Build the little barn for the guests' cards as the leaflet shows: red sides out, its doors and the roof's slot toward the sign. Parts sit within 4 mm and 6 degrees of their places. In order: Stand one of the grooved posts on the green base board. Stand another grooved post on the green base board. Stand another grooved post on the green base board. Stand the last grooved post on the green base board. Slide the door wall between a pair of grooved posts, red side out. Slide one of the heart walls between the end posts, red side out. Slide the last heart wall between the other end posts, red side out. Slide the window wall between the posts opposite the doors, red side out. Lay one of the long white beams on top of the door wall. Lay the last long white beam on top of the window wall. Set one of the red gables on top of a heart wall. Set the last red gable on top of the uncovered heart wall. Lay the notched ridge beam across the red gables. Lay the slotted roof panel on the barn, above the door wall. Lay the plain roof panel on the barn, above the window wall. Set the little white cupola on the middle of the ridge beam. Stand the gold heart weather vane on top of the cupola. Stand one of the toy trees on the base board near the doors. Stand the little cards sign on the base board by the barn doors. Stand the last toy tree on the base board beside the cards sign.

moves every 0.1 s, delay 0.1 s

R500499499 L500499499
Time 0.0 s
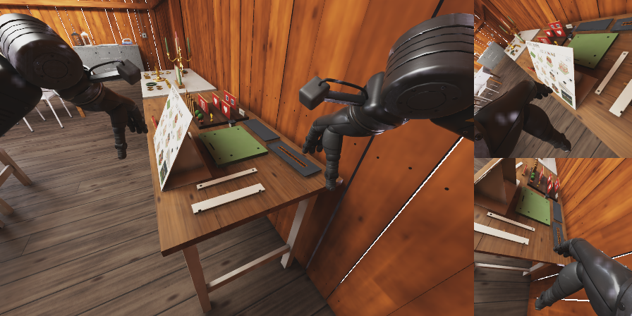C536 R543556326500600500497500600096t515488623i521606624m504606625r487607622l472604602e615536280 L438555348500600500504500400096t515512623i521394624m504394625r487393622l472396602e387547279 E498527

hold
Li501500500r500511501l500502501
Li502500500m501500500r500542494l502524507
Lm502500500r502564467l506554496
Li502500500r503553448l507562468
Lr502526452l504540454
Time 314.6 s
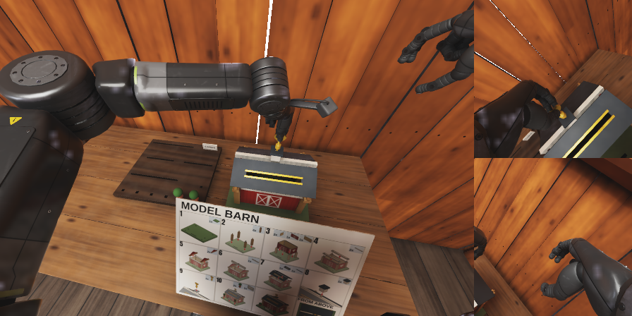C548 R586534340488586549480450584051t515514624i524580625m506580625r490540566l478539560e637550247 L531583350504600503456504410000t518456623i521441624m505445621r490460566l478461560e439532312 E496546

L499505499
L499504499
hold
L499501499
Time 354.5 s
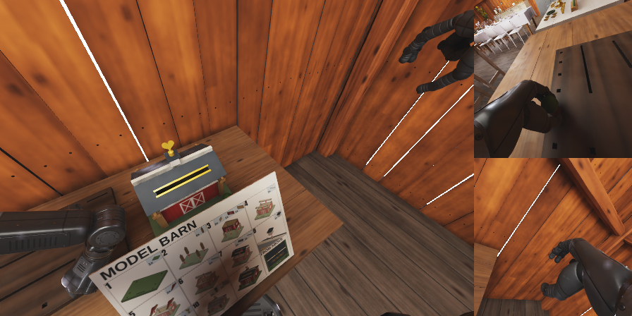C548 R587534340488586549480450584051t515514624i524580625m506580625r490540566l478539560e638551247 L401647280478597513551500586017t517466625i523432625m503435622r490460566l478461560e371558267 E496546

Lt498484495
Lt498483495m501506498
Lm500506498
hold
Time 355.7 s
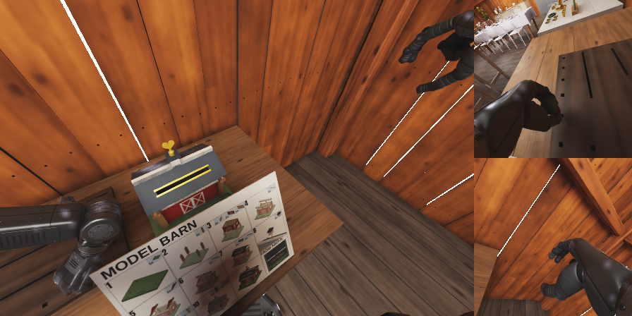C548 R587533340488586549480449584051t515514624i524580625m506580625r490540566l478539560e638551248 L404637281478597514551499586016t515465626i522433625m503436623r490460566l478461560e371555268 E496546

L537499515500504500500
L541503516500505500500e531507546
L541503517500505500500e533506544
L541503516500505499500e535506540
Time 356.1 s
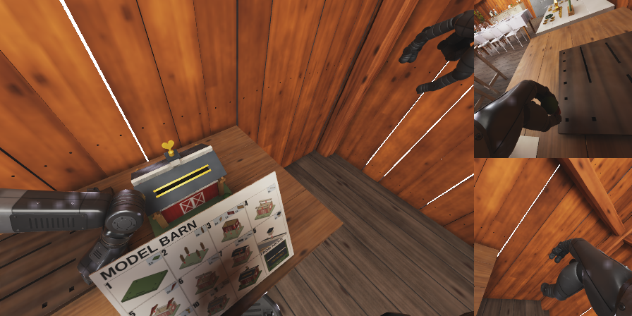C548 R587534340488586549480450584051t515514624i524580625m506580625r490540566l478539560e638551247 L418637287478596515557500582016t515465626i522433625m503436623r490460566l478461560e382557285 E496546

L538503517500503499500
L535504518500503499500
L532504519
L529503520
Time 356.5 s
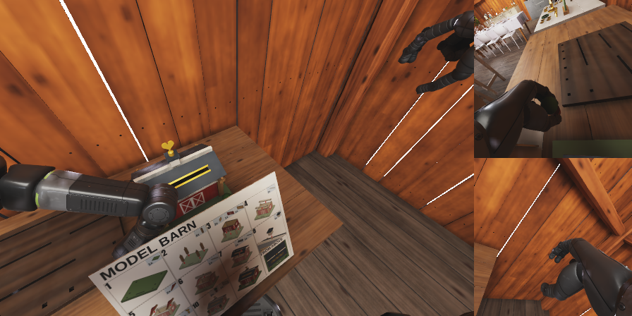C548 R587534340488586549480450584051t515514624i524580625m506580625r490540566l478539560e638551247 L433638294479597516560500580016t515465626i522433625m503436623r490460566l478461560e395560297 E496546

L526503520500500500500
L525503519
L521503517
L515502512
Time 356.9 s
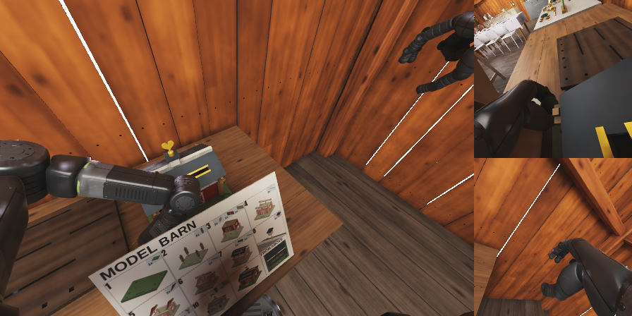C548 R587534340488586549480450584051t515514624i524580625m506580625r490540566l478539560e638551247 L444640301479597516560500580016t515465626i522433625m503436623r490460566l478461560e405563303 E496546

L508501507
hold
hold
hold
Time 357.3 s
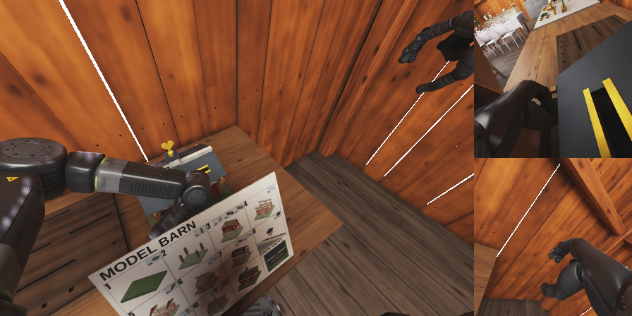C548 R586534340488586549480450584051t515514624i524580625m506580625r490540566l478539560e638551247 L448640304479597516560500580016t515465626i522433625m503436623r490460566l478461560e407563304 E496546

L499499500
hold
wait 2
L498499499
hold
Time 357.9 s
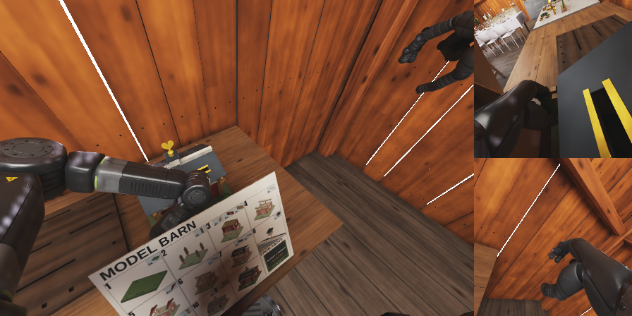C548 R586534340488586549480450584051t515514624i524580625m506580625r490540566l478539560e638551247 L447640304479597516560500580016t515465626i522433625m503436623r490460566l478461560e407563304 E496546

hold
L499500500
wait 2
L500496500e502493502
L501492501e505487504
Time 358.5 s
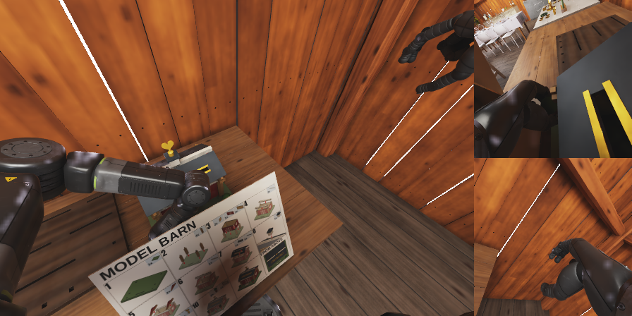C548 R587534340488586549480450584051t515514624i524580625m506580625r490540566l478539560e638551247 L447640304479597516560500580016t515465626i522433625m503436623r490460566l478461560e407563304 E496546

L503485503e505481505
L505481503e506480505
L506477504
L506475504e507478504
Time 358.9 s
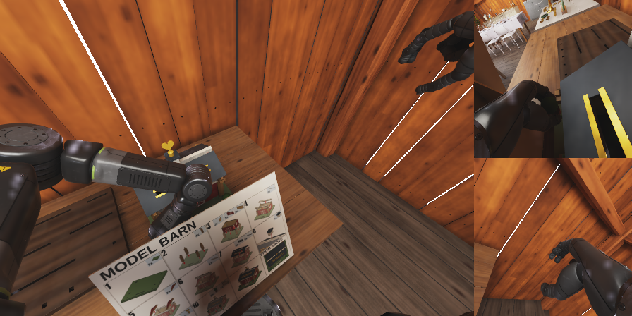C548 R587534340488586549480450584051t515514624i524580625m506580625r490540566l478539560e638551247 L449633305480597516560500580016t515465626i522433625m503436623r490460566l478461560e409555306 E496546

L505471504e506471503
L504465503e504470501
L502457502e501463497
L501450501e501454494
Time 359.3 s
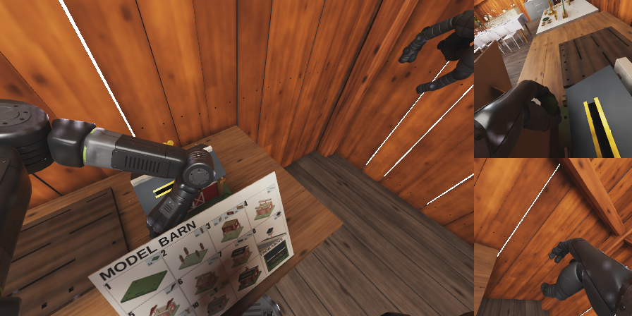C548 R586534340488586549480450584051t515514624i524580625m506580625r490540566l478539560e638550247 L451622307480597516560499580016t515465626i522433625m503436623r490460566l478461560e411546307 E496546

L499444501e504445490
L498443499e501449486
L495449497e498452482
L491462494e495464482
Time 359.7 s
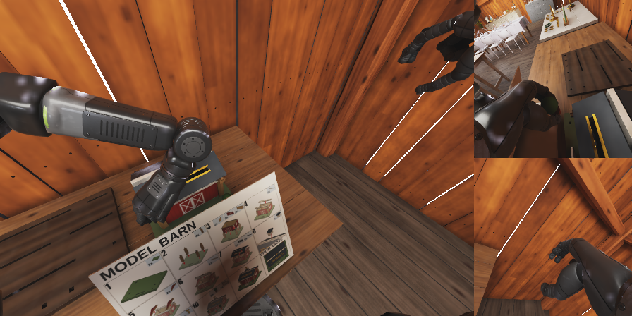C548 R586534340488586549480450584051t515514624i524580625m506580625r490540566l478539560e638551247 L451600307480597516561499580016t515465626i522433625m503436623r490460566l478461560e411527303 E496546

L489484493
L488504493
L492521496
L496529499
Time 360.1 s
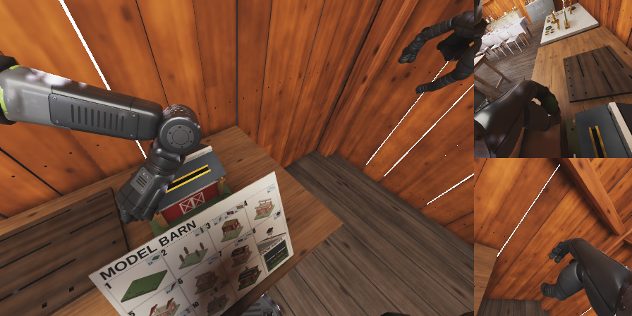C548 R586534340488586549480450584051t515514624i524580625m506580625r490540566l478539560e638551247 L447597304480597516560499580016t515465626i522433625m503436623r490460566l478461560e408520299 E496546

L499532500e506518511
L500533500e508518511
L500533500e504521510
L499533499e501525509
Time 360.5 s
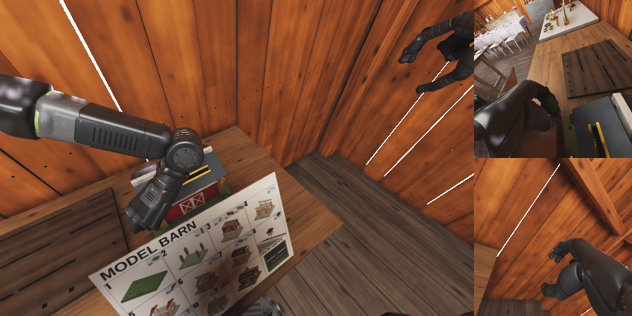C548 R587534340488586549480450584051t515514624i524580625m506580625r490540566l478539560e638551247 L447608304479597516560500580016t515465626i522433625m503436623r490460566l478461560e410525302 E496546

L498533499
L498532500
L499531500
L500528499
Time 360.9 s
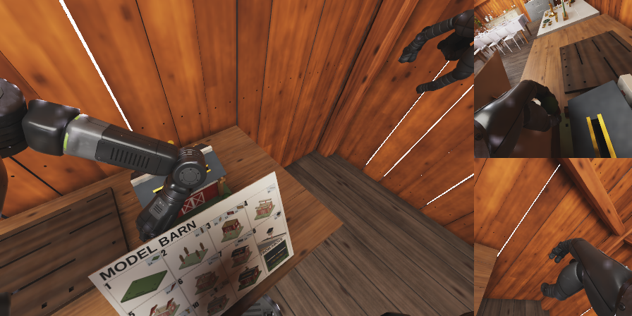C548 R586534340488586549480450584051t515514624i524580625m506580625r490540566l478539560e638550247 L447621304479597516560500580016t515465626i522433625m503436623r490460566l478461560e411535305 E496546

L500522499
L499514500
L499507500
hold
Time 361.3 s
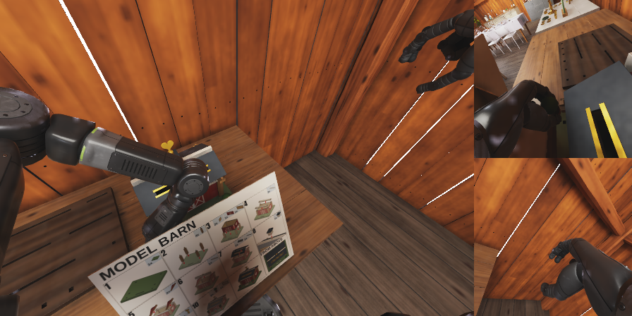C548 R586534340488586549480450584051t515514624i524580625m506580625r490540566l478539560e638550247 L447630304479597516560500580016t515465626i522433625m503436623r490460566l478461560e412542307 E496546

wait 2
L499500500
L499502500
L500505501
L500506501
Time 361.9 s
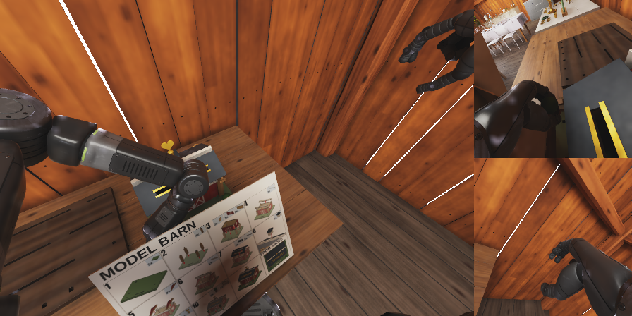C548 R586534340488586549480450584051t515514624i524580625m506580625r490540566l478539560e638550247 L447631304480597516560500580016t515465626i522433625m503436623r490460566l478461560e413543307 E496546

L500506500e504501502
L499505500
L499505500
L500505500
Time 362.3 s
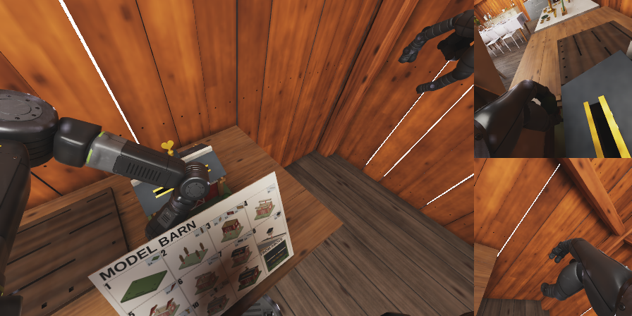C548 R586534340488586549480450584051t515514624i524580625m506580625r490540566l478539560e638550247 L447633304479597516560500580016t515465626i522433625m503436623r490460566l478461560e414543308 E496546

L500505500499500499500
L500505501
L499506500
L499506500
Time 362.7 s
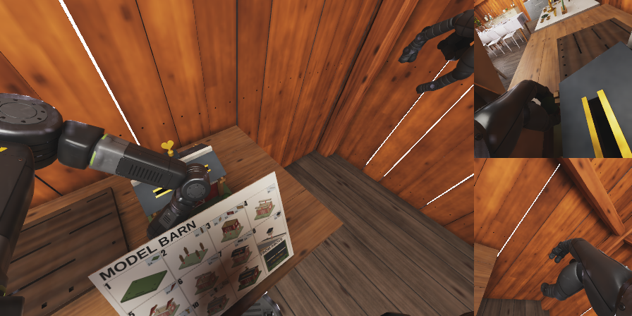C548 R586534340488586549480450584051t515514624i524580625m506580625r490540566l478539560e638550247 L448635305480597515560500580016t515465626i522433625m503436623r490460566l478461560e414545308 E496546

L500505500
L500505500
L500505500
L499506500500501500500
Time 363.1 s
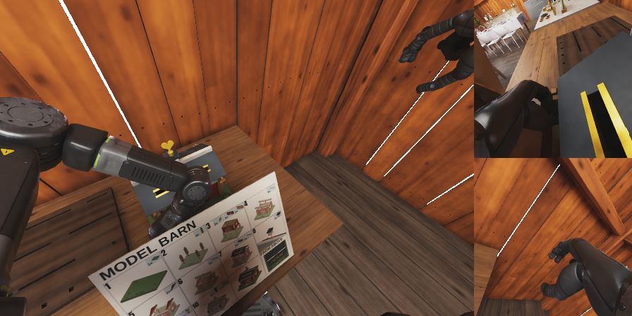C548 R586534340488586549480450584051t515514624i524580625m506580625r490540566l478539560e638550247 L448638305480597515560500580016t515465626i522433625m503436623r490460566l478461560e415547308 E496546

L499506500
L499506500
L500505500
L500505500
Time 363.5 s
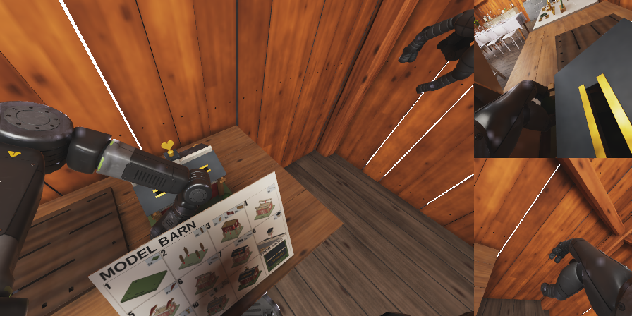C548 R586534340488586549480450584051t515514624i524580625m506580625r490540566l478539560e638550247 L448640305480597515561500579016t515465626i522433625m503436623r490460566l478461560e416549309 E496546

L500505500500500499500
L499505500
L499504500e498508499
L499504499e495511498
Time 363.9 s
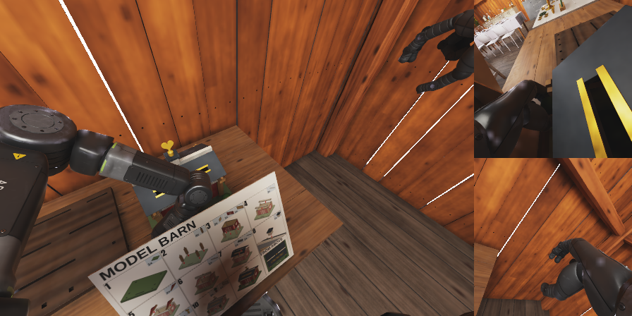C548 R586534340488586549480450584051t515514624i524580625m506580625r490540566l478539560e638550247 L448643305481597515561500579016t515465626i522433625m503436623r490460566l478461560e416550309 E496546

L499504499e496511498
L499504499
L499504500
L499505500
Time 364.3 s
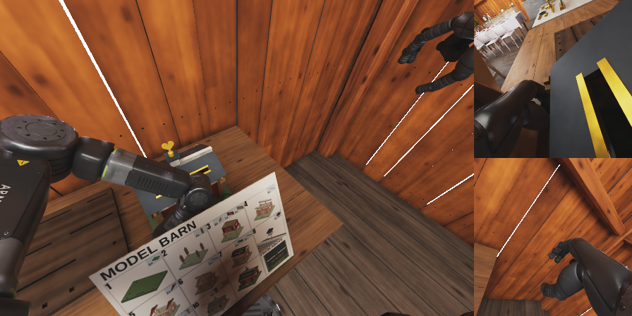C548 R586534340488586549480450584051t515514624i524580625m506580625r490540566l478539560e638551247 L448645305481597515561500579016t515465626i522433625m503436623r490460566l478461560e414555308 E496546

L499506500
L500506500
L500504500
hold
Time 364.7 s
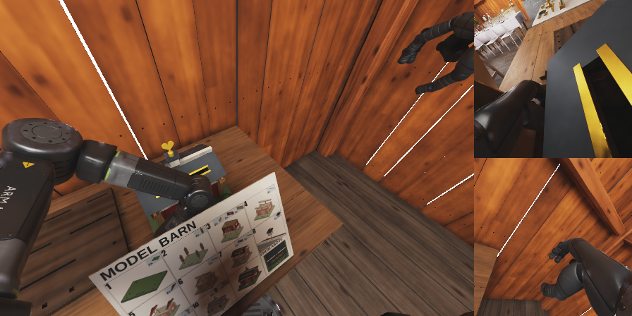C548 R586534340488586549480450584051t515514624i524580625m506580625r490540566l478539560e638551247 L448647305481597515561500579015t516465626i522433625m503436623r490460566l478461560e415557308 E496546

hold
Lt500490497i500505499m500504499
Lt500498500i500501500m500501500
Lt500501500i500499500m500499500
Lt500502500i500499500m500498500
Lt500502500i500498500m500498500
Lt500502500i500498500m500497500
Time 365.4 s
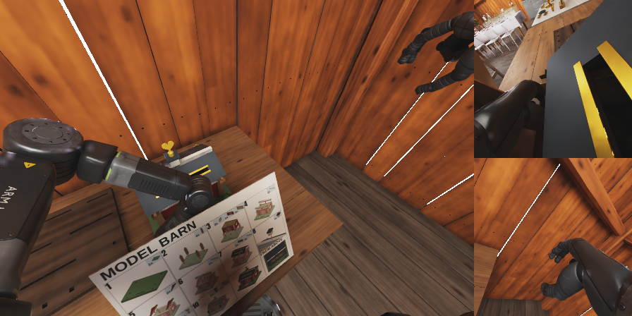C548 R586534340488586549480450584051t515514624i524580625m506580625r490540566l478539560e638551247 L448647305481597515561500579019t516467626i523431625m503434624r490460566l478461560e415557309 E496546

L499497499t500509499i500492500m501492501
L499492499t499517499i500487500m502486501
L499486499t499516499i501488500m502486501
L499480499i501494500m502492501
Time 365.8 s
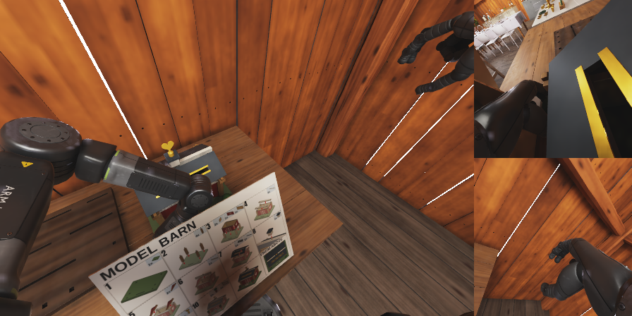C548 R586534340488586549480450584051t515514624i524580625m506580625r490540566l478539560e638551247 L448645305481597515561500579046t515481625i523419625m505421625r490460566l478461560e414555308 E496546

L500477498i501500500m501498500
L500474498i500503500m501502500
L500474496i500504500m501503500
L497475494
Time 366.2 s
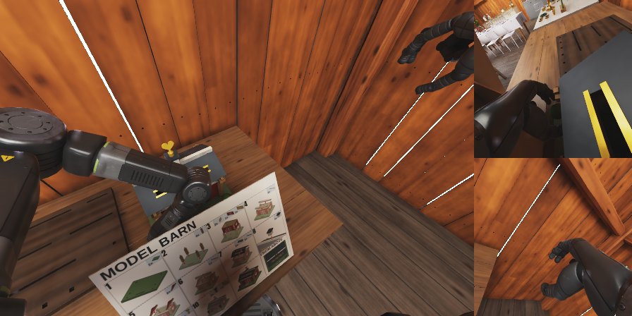C548 R586534340488586549480450584051t515514624i524580625m506580625r490540566l478539560e638551247 L449636304481597515561499579051t515485625i524419625m506420625r490460566l478461560e413551308 E496546

L490480489i500502500
Re500500501 L482484485500500501500e485486492
L476489481e480487489
L474492480500500501500
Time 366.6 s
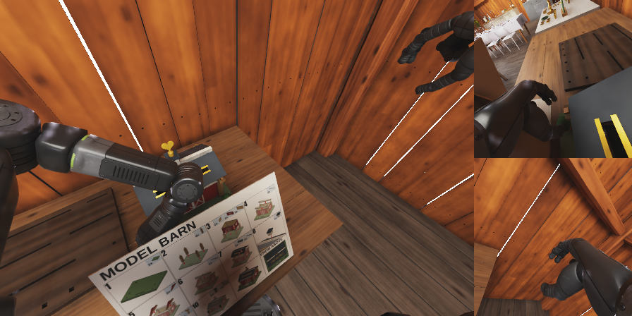C548 R586534340488586549480450584051t515514624i524580625m506580625r490540566l478539560e638551247 L444629300481597515561500579049t515485625i524421625m507421625r490460566l478461560e408545305 E496546

L478495484500499501500
L485497489
L492498495
L497499498
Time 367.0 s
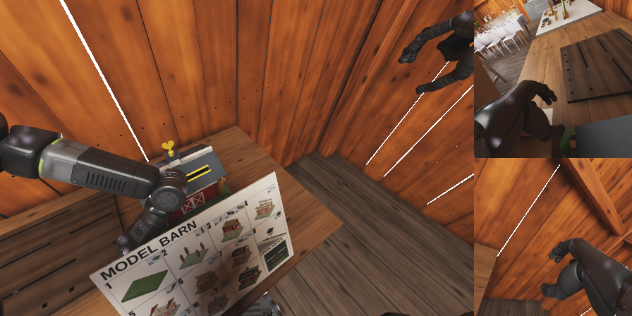C548 R587534340488586549480450584051t515514624i524580625m506580625r490540566l478539560e638551247 L437627294480597515561500579049t515485625i524421625m507421625r490460566l478461560e400542300 E496546

hold
hold
hold
L493498497
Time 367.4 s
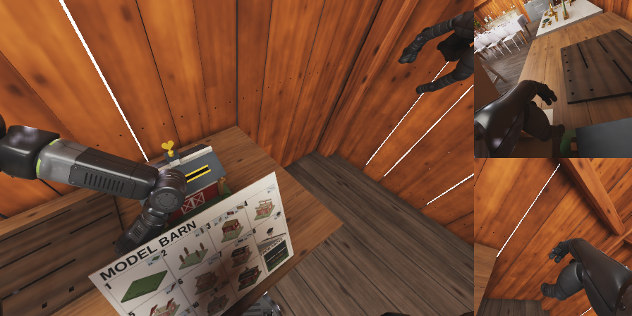C548 R587534340488586549480450584051t515514624i524580625m506580625r490540566l478539560e638551247 L437627294479597515561500579049t515485625i524421625m507421625r490460566l478461560e400542300 E496546

L486496493
L476494488
L467491484501501500500
L461486484
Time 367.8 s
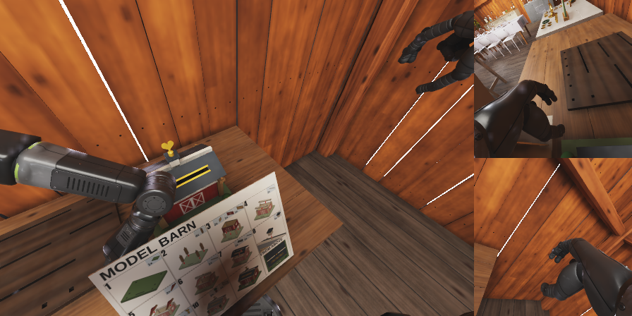C548 R587534340488586549480450584051t515514624i524580625m506580625r490540566l478539560e638551247 L430625290480597515561500579049t515485625i524421625m507421625r490460566l478461560e395541296 E496546

L457482486e462485457
L455478491e462486450
L454475495
L456475497
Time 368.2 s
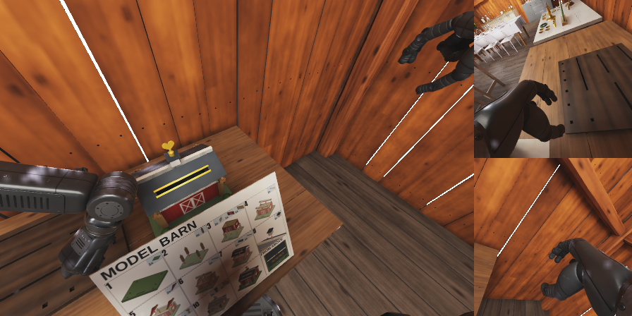C548 R587534340488586549480450584051t515514624i524580625m506580625r490540566l478539560e638551247 L411617286480597516562499579049t515485625i524421625m507421625r490460566l478461560e376536274 E496546

L459476497
L469482498
L478488499
L489494501
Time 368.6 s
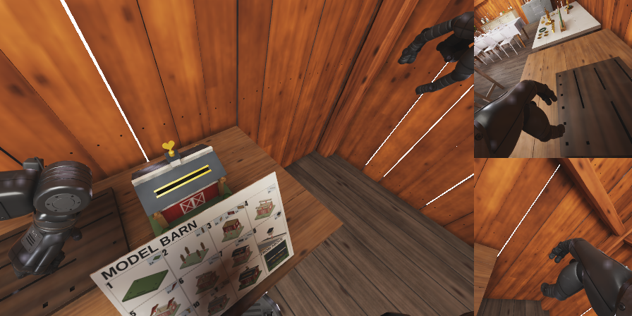C548 R587534340488586549480449584051t515514624i524580625m506580625r490540566l478539560e638551248 L399609285480597516561499579049t515485625i524421625m507421625r490460566l478461560e368538256 E496546

L496497501
hold
hold
hold
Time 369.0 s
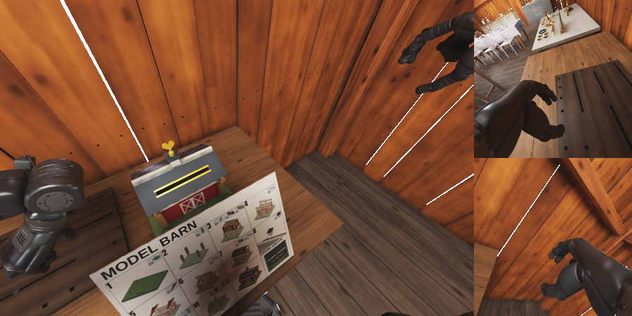C548 R587534340488586549480450584051t515514624i524580625m506580625r490540566l478539560e638551247 L397608285479597516561500579049t515485625i524421625m507421625r490460566l478461560e367539254 E496546

hold
hold
hold
hold
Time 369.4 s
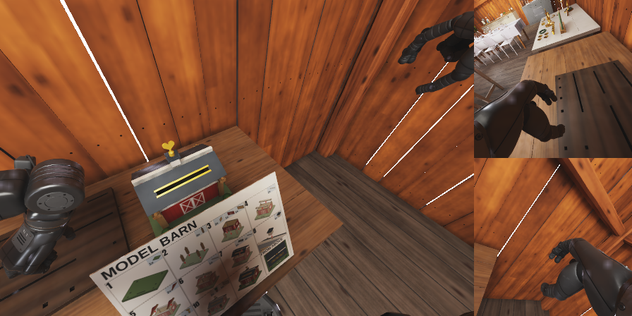C548 R587534340488586549480450584051t515514624i524580625m506580625r490540566l478539560e638551247 L397608285479597516561500579049t515485625i524421625m507421625r490460566l478461560e367538254 E496546

hold
hold
hold
hold
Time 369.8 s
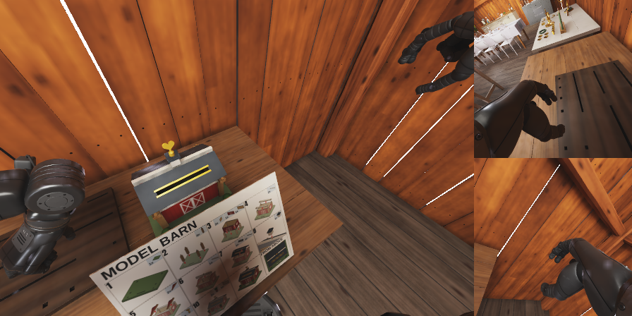C548 R587534340488586549480450584051t515514624i524580625m506580625r490540566l478539560e638551247 L397608285479597516561500579049t515485625i524421625m507421625r490460566l478461560e367538254 E496546

done
